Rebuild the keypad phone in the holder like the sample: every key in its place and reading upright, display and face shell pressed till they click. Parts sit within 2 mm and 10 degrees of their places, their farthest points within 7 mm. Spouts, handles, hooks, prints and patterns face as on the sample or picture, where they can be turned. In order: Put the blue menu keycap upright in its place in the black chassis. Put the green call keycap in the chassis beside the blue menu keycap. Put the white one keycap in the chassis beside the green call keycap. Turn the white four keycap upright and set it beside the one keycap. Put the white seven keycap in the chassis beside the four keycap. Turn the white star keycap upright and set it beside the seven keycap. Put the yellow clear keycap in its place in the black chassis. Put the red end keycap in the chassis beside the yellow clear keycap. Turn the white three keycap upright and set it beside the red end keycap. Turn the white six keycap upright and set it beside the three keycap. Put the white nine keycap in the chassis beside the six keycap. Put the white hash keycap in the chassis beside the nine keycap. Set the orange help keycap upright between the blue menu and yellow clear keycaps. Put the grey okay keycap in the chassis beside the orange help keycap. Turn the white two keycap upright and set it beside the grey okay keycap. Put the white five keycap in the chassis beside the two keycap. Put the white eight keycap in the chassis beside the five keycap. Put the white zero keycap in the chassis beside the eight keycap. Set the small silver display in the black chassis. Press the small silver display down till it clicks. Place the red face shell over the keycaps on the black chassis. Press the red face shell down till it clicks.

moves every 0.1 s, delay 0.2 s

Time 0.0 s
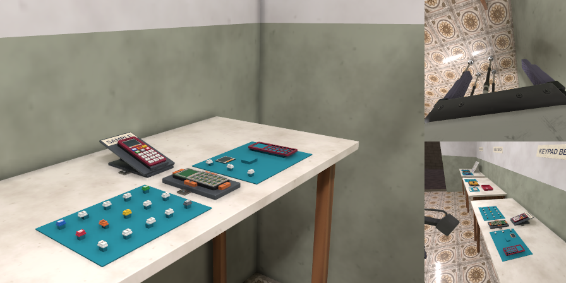C517 R657521526499600500564500577110e721500473

hold
B502502500
B508507500
B516515500
B524523501
B531529501
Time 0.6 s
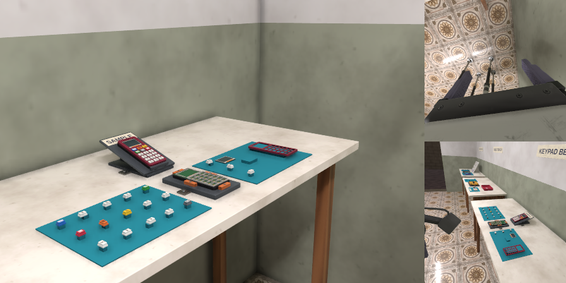C517 R653521526499600500564501577110e717500473

B537534501
B542538500
B544541501
B545542501
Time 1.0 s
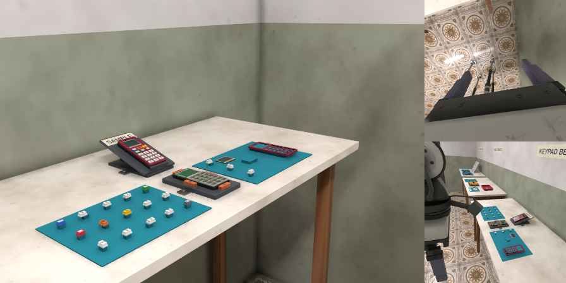C517 R633521525499600500564501577110e697500472

B545541501
B543539500
B539536501
B533531501
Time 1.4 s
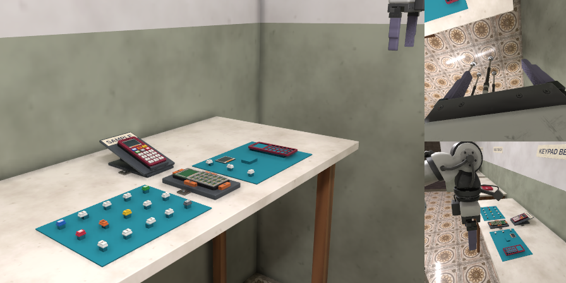C517 R610521524499600500564500577110e677500471

B527525501
B520519500
B513512500
hold
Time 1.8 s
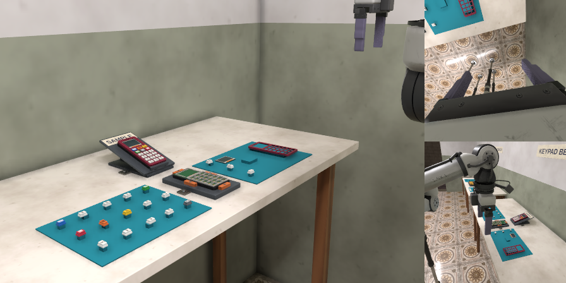C517 R591521522499600500564500577110e658500470

hold
hold
hold
hold
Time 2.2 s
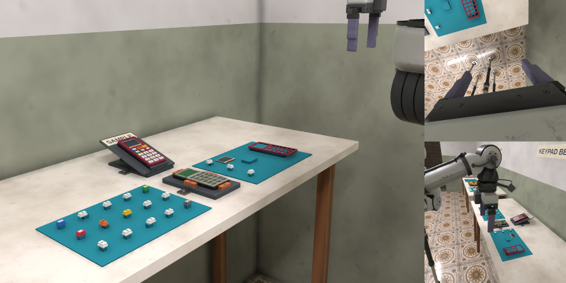C517 R589521522499600500564500577110e653500470

hold
hold
R495499497500500500460e499494498
R488498493500500500460e497487496
R477501487500500500460e494481496
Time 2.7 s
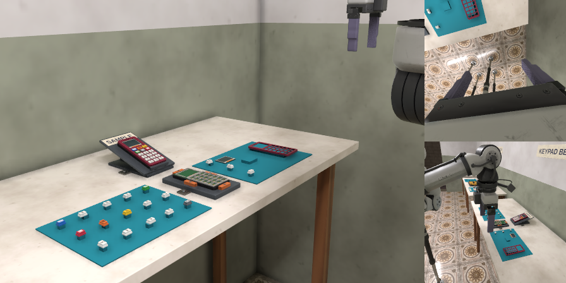C517 R588521522499600500564500577110e653500469

R466505482e491484502
R455509476500500500460e486488510
R447513471500500500460e481496520
R444515469500500500460
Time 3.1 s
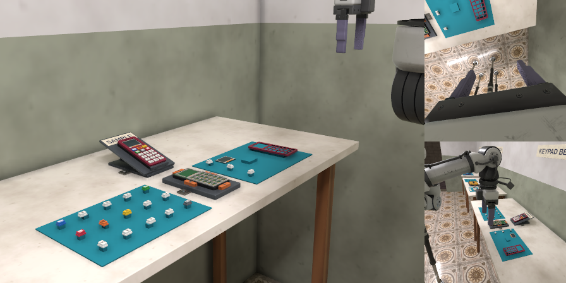C517 R575523515499600500564500577077e649493470

R443515469499500501460e472500528
R444515469499500501472e467499529
R444516469500500500500e461507535
R443517469e456505534
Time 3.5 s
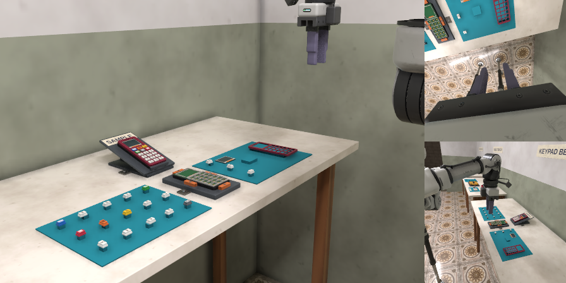C517 R552529502500600500564500577020e638492481

R443518470e453498528
R444518470e449497525
R444518469e444507527
R443519470e441506523
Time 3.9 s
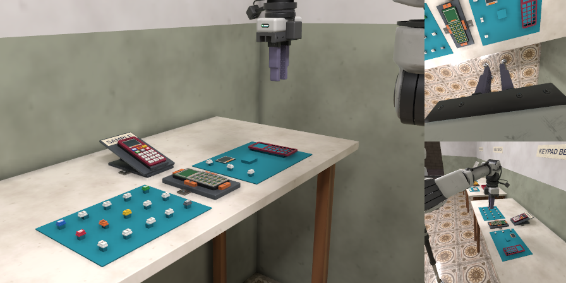C517 R528536489500600500564500577020e618492494

R443520471e437510519
R444521470e435514516
R444522470e435513510
R443523470e436506502
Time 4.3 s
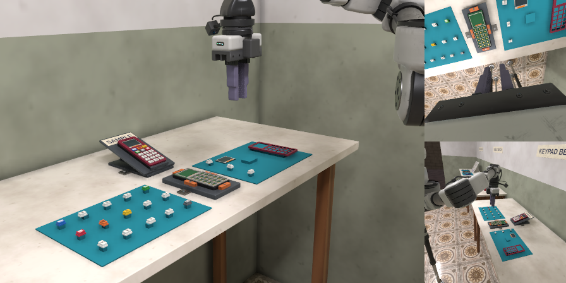C517 R505544476500600500564500577020e592497502

R443524470e436505496
R443524471e436507491
R443525471e438509487
R442525471e439512483
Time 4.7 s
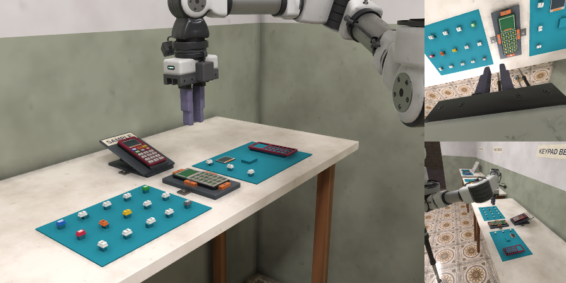C517 R482554463501600500564500577020e565499501

R442526471e440514479
R442527471e442516475
R442527471501499502500e445517471
R442528471e447520467
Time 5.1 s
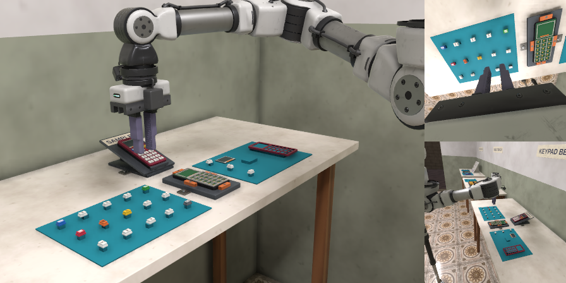C517 R458565450501600500564500577020e539505492

R443528473e449523463
R449526476e456522463
R457523480e466518466
R470518487
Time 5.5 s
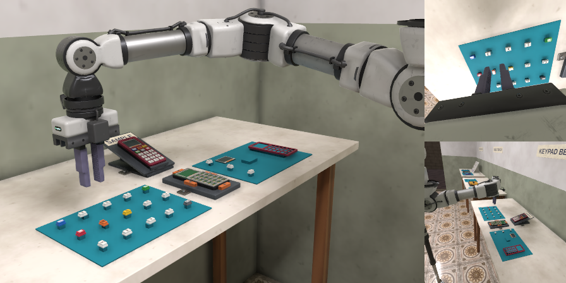C517 R439575439501600500564499577020e523511481

R481514493
R491510499
R496507500
hold
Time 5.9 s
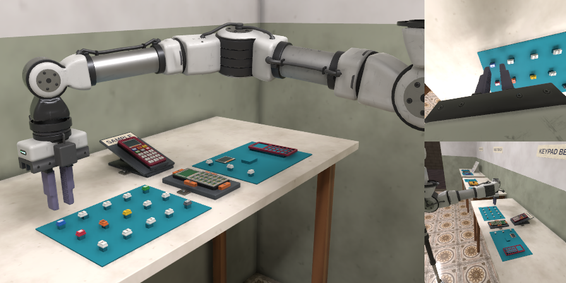C517 R428583433500600500564500577020e511519469

R500501501
hold
hold
R500496500
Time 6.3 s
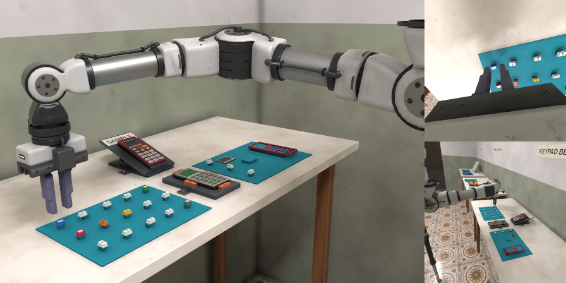C517 R427584433500600500564500577020e511519469

R500493498
R501497496
R501504495
R501511496
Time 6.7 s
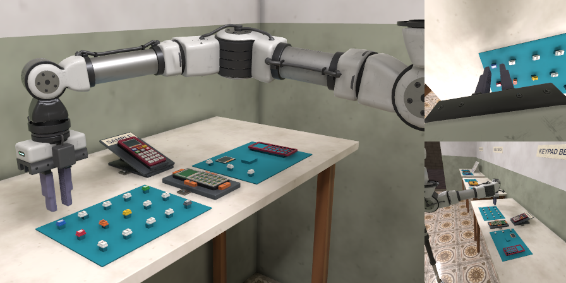C517 R428583433500600500564500577020e511518469

R501513497
R501513498
R500510499
R500507500e499500499
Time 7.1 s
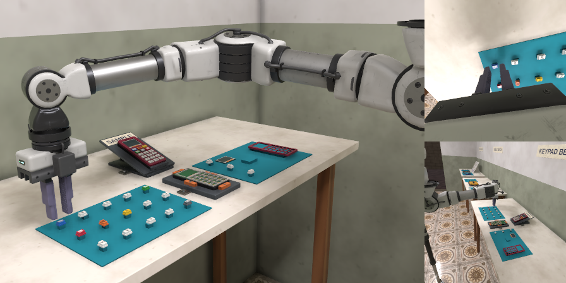C517 R428587431500600500564500577020e511521469

R500505501
hold
R500501500
hold
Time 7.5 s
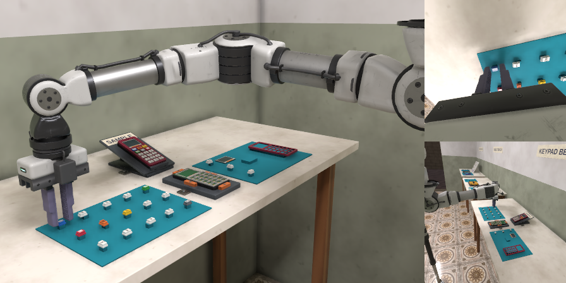C517 R428590432500600500564500577020e511521469

hold
R500500500500501500490
hold
hold
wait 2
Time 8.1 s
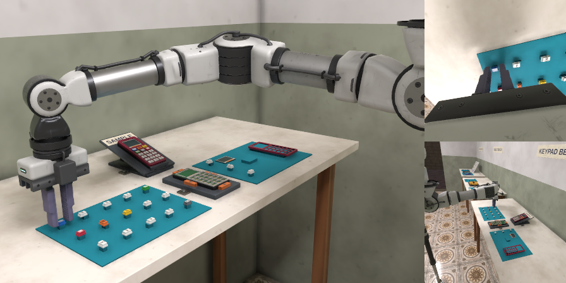C517 R428590432500600500564500577015e511521469

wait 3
R500496500
R501492500
R505487503
R510485508
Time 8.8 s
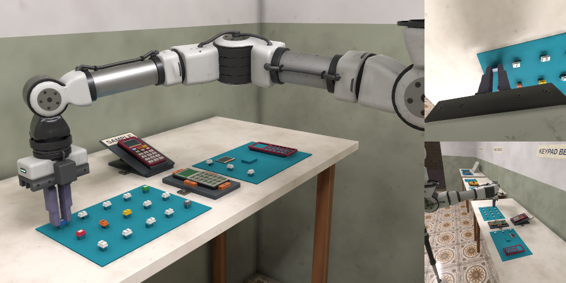C517 R428589432500600500564500577013e511521469

R520484517
R530484524e526486529
R540485533499500499500e536484536
R546488538e544486539
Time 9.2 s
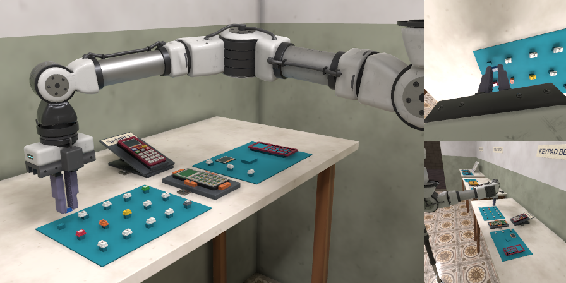C517 R434583436500600500564500577013e518516477

R549491541e549489538
R550494540e552492535
R550497540e553494531
R550500541e554496527
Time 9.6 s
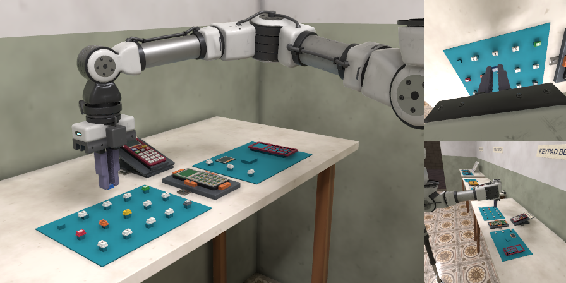C517 R452578452500600500564500577013e537511493

R550503541e555497523
R549506539e554500519
R543509535e547503514
R536512529e539506510
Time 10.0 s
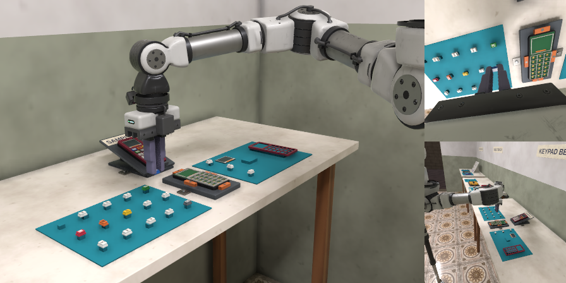C517 R472578469499600500564500577013e560510503

R525514520e527505506
R515514512
R507512506
R503508502
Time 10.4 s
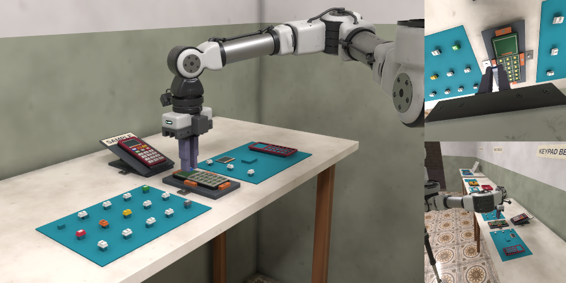C517 R485583480500600500564500577013e573512506

R500504500
hold
hold
hold
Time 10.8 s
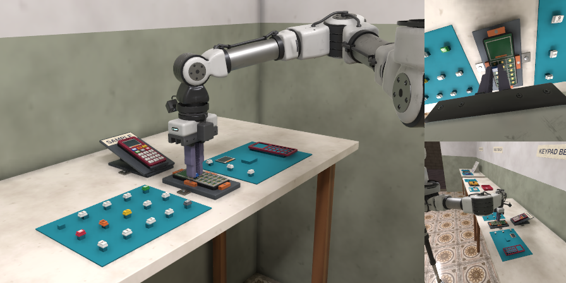C517 R486586481500600500564500577013e573513506

R500502500
R500504500
R500505500
R500504500499500500508
hold
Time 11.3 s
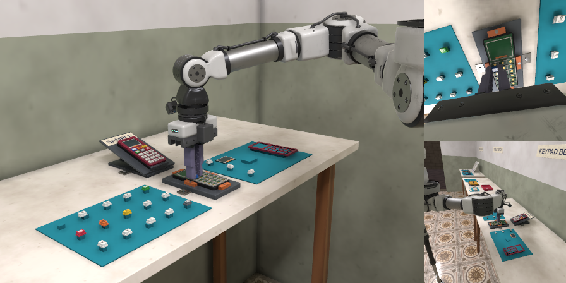C517 R486586481500600500564500577013e573514506

hold
hold
hold
hold
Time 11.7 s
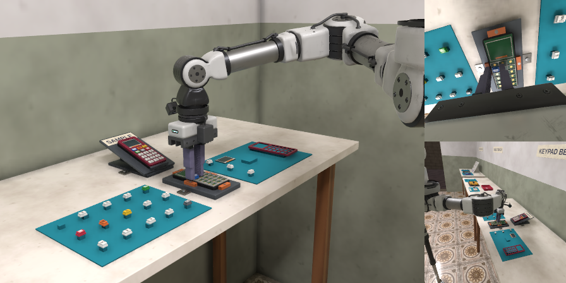C517 R486587481500600499564500577021e573515506

hold
hold
R500500500502500503500
R500499500505500506500
R500498500508500509500
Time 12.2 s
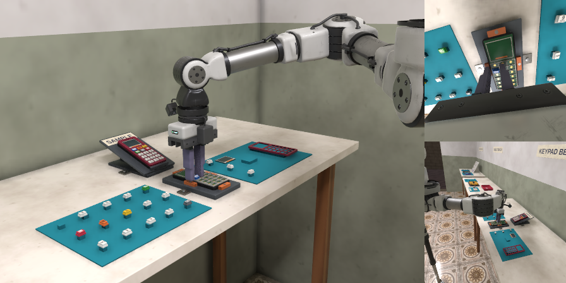C517 R486587481499600500564500577021e574514506

R500498500509500511500
R500498500510500512500e513491499
R500498500509500511500
R501499500507500508500
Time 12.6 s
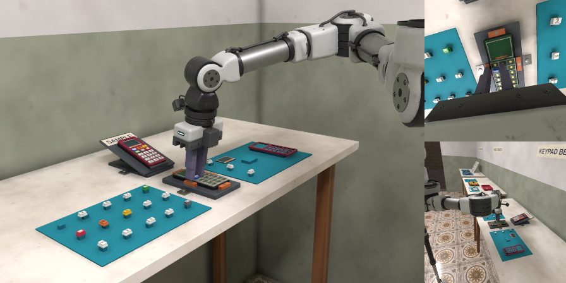C517 R486587481486598511564500577021e578513507

R501501500504500506500
R500501500502500503500
hold
hold
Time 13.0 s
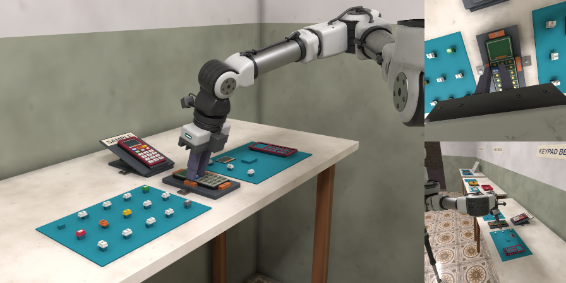C517 R487586481475595520564501577021e582511506

hold
R500500500500500500490
hold
hold
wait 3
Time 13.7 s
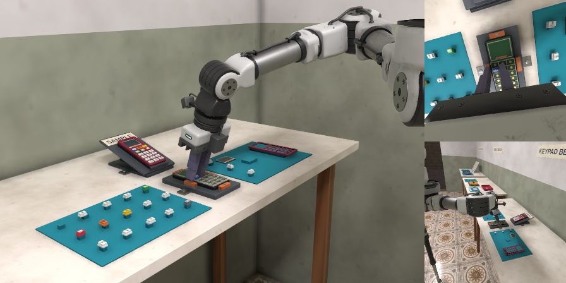C517 R486586481475595520564500577013e582511506

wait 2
R500498500
R500496500500500499500
R499496501497500496500
R497497503493500492500
R496499504490500488500
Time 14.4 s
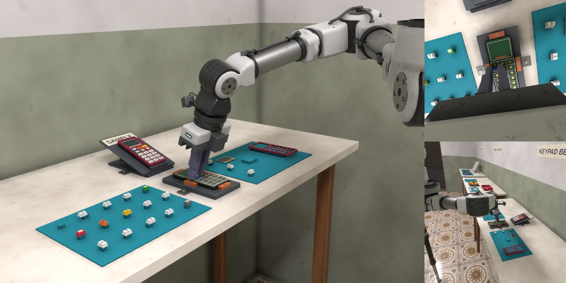C517 R486585481476595520564500577013e581510506

R496500504489500487500e481502499
R496500503490500488500
R497500502493500491500
R498501501496500494500
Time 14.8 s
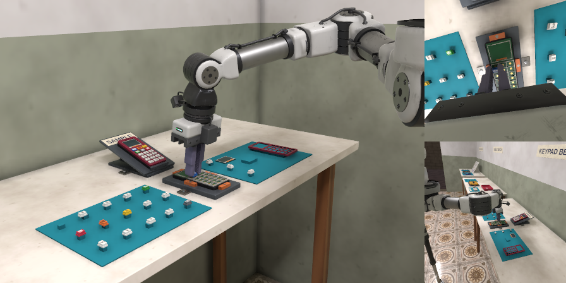C517 R485585482492600506564500577013e574512506

R499501501498500497500
hold
hold
hold
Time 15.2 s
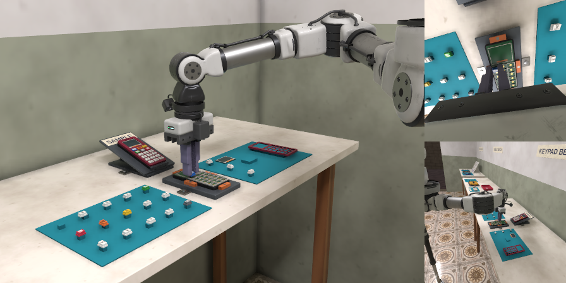C517 R484585483500600500564500577013e572513506

R501502500
R501504500
R501505500
R500504500499500500508
R500503500
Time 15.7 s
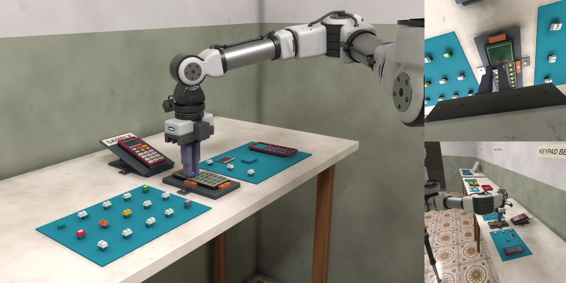C517 R485586483500600500564500577013e572513506

hold
hold
hold
hold
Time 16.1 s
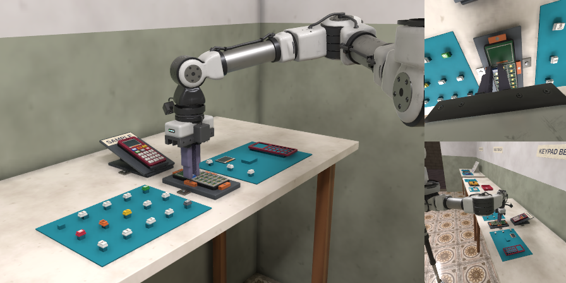C517 R485587483500600499564501577020e572514506

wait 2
R500496500
R499492500
R494487498
R486484495
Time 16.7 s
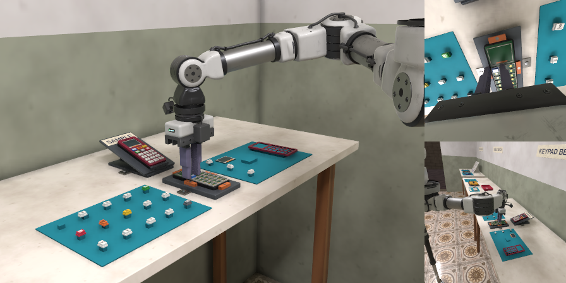C517 R485586483500600499564501577021e572514506

R473486489e472492493
R462492484
R456501481501501500500
R457508482
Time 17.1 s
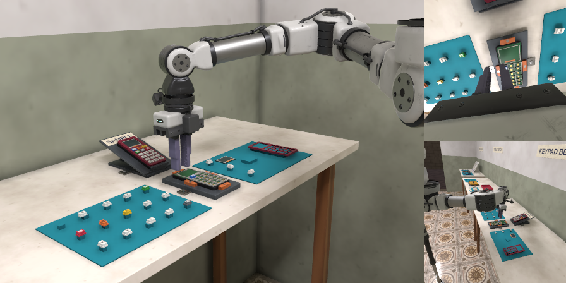C517 R475580479500600499564501577021e562511504

R468515486
R480518491e480509493
R491516496
R497511499
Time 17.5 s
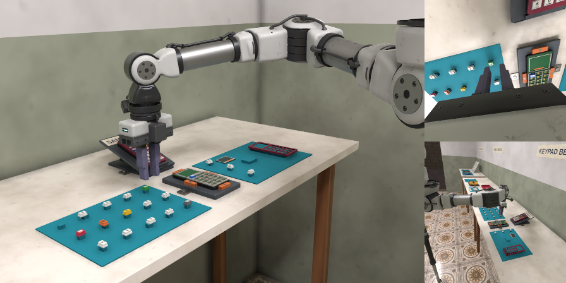C517 R462585473501600500565500576021e549515500

R499507500
R500505500
R500503500
hold
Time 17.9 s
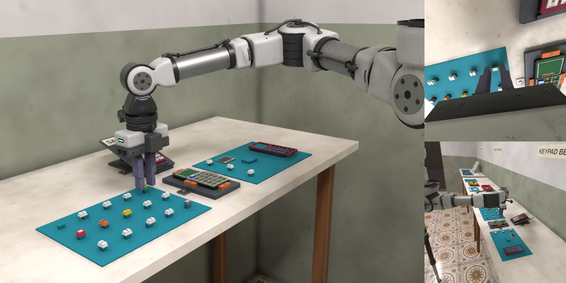C517 R460589472500600500565500576021e546517499

hold
hold
R500500500500500500490
hold
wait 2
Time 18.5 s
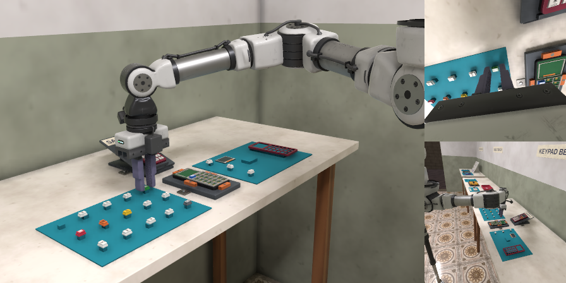C517 R460590472500600500565500576018e546517499

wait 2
R500498500
R501493501
R507486502
R515481504
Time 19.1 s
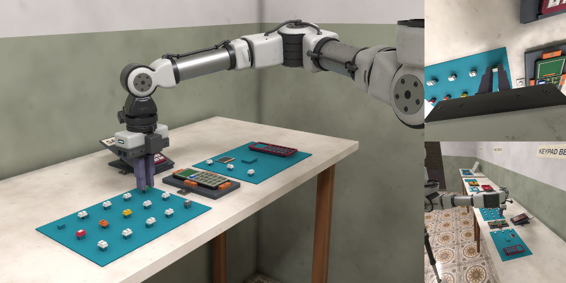C517 R460589472500600500565500576013e547517499

R529480509e530484509
R542484513500499500500e543484512
R550491514e548489512
R549499513e547495510
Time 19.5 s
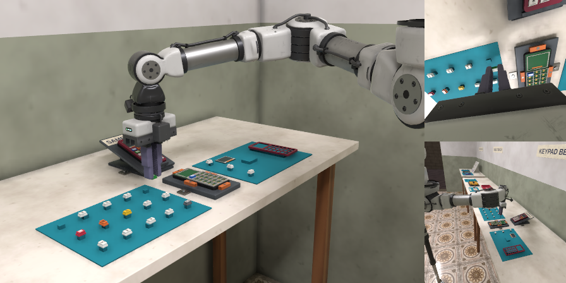C517 R469582475500600500565500576013e558511503

R537508510499500499500
R523514507
R511514503
R504509501
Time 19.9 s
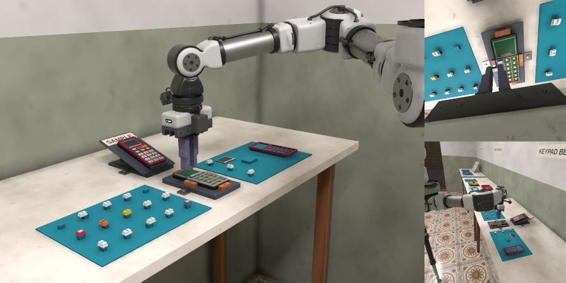C517 R486582480500600500564500577013e574511506

R500504500
hold
hold
hold
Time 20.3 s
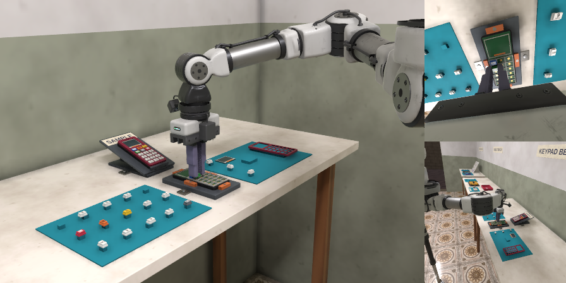C517 R488586480500600500564500577013e574513506

R500502500
R500504500
R500504499
R500503499500500500508
hold
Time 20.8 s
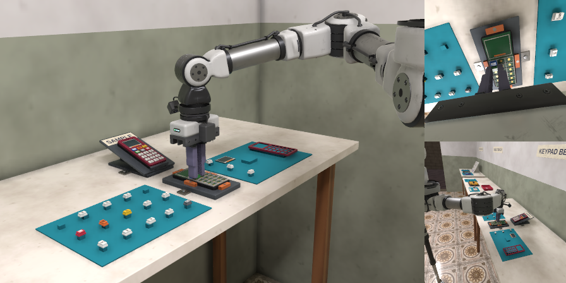C517 R488586481500600500564500577013e574513506

R500503500500500500500
hold
hold
hold
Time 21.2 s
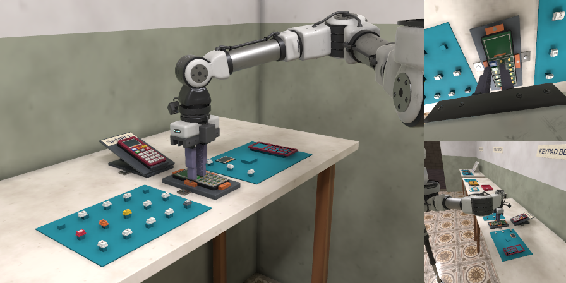C517 R488587480500600500564500577021e574514506

R500497500
R499493499
R496487496
R491484491e492489497
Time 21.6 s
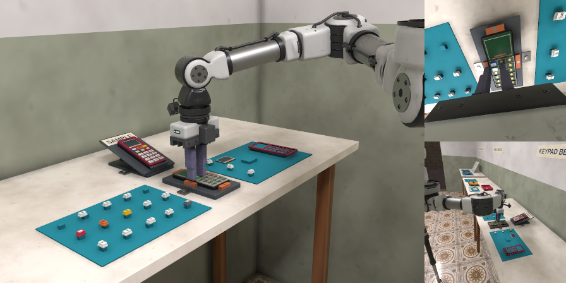C517 R487586480500600500564500577021e574513506

R484486481e480490495
R477492472e469494493
R472501468e463501492
R473508469e463505491
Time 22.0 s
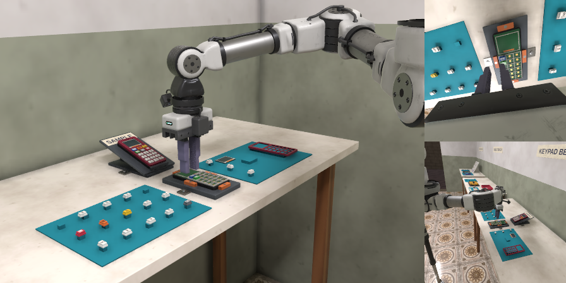C517 R482581473500600500564500577021e566510504

R480514476
R487517485
R494516494
R498512498
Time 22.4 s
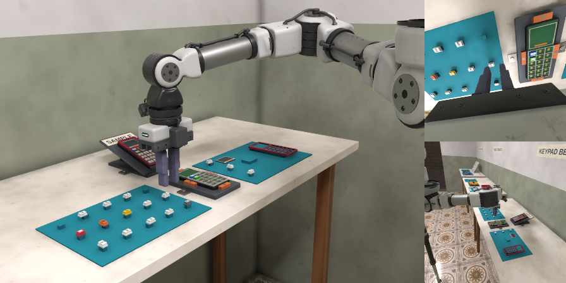C517 R473586463500600500564500577021e554513502

R500508500
R500504500
R500502500
hold
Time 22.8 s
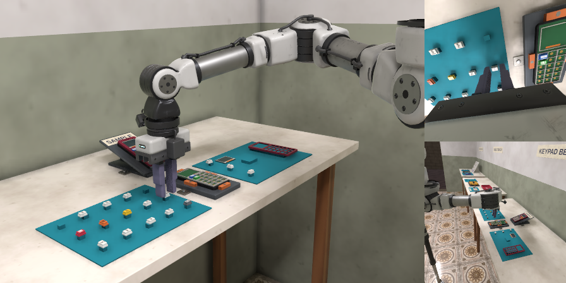C517 R472589462500600500564500577021e553515502

hold
hold
R500500500500499500490
hold
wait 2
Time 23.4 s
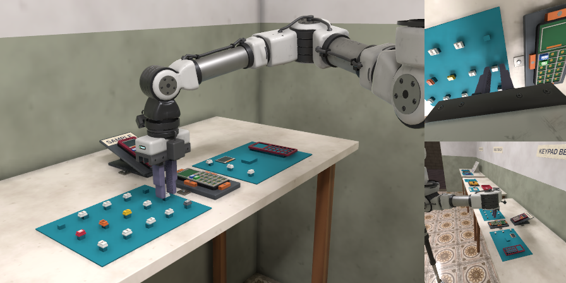C517 R472590462500600500564500577021e553515502

hold
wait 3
R500497500
R501492501
R504486504
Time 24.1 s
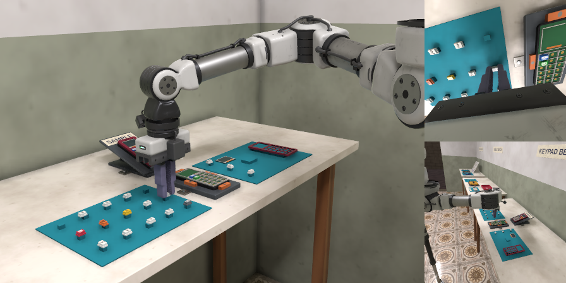C517 R472590462500600500564500577013e553515502

R510482509e514486502
R519482517
R528484524500501500500
R532491528
